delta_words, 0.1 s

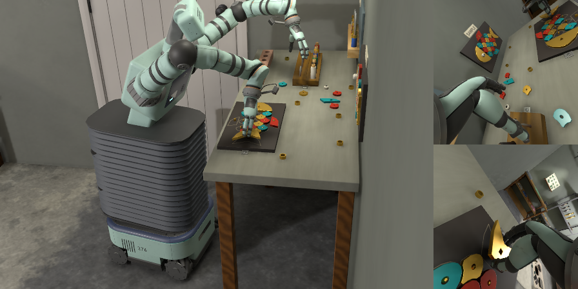R 59 850 1569, -15 99 4, -22 0 -97, 38, tips 13 14 105, 18 64 105, 4 64 105. L 289 754 2039, 0 100 0, -46 0 89, 81, tips 13 10 103, 18 -89 104, 3 -90 105. Base. Camera 897, -3 50 87, 100 6 0

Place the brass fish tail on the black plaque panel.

R down 2 tipnear 1 ccw 1 tipleft 3 close 15t502524494i500484496m500490497 L right 0 B500500500
